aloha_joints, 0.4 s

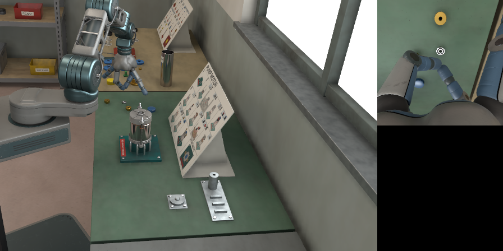R joints 32 -74 43 87 0 50 24, 535 209 83, 0 0 -100, 95 30 0, 0, tips 0 -10 153, 121 0 141, 0 7 151, -121 0 141. Torso joints 580. Base. Camera -338 -1310 919, 55 66 -50, 80 -60 8
[0.565, -1.294, 0.748, 1.518, 0.002, 0.876, 0.424, 0.00, 0.000, -0.010, 0.153, 0.121, 0.000, 0.141, 0.000, 0.007, 0.151, -0.121, 0.000, 0.141, 0.580, 0.000, 0.000, 0.000]

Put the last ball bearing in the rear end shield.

[0.560, -1.290, 0.781, 1.520, 0.002, 0.840, 0.424, 0.13, 0.000, -0.020, 0.157, 0.124, 0.000, 0.138, 0.000, 0.020, 0.157, -0.124, 0.000, 0.138, 0.580, 0.000, 0.000, 0.000]
